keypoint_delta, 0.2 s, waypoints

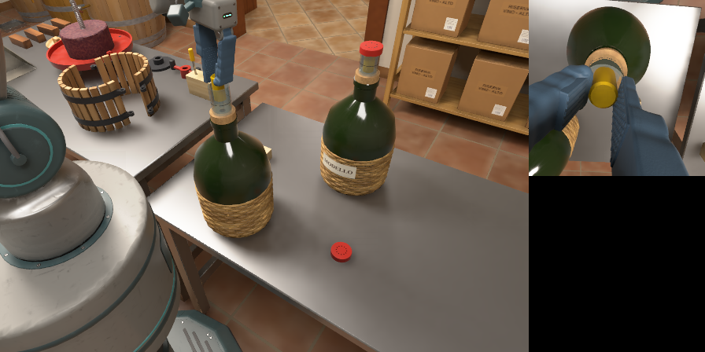R -119 344 641, -6 100 -6, -67 0 74, 22. Camera 745, -4 69 72, 100 6 0

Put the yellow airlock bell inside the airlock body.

R500502500497500504503500497
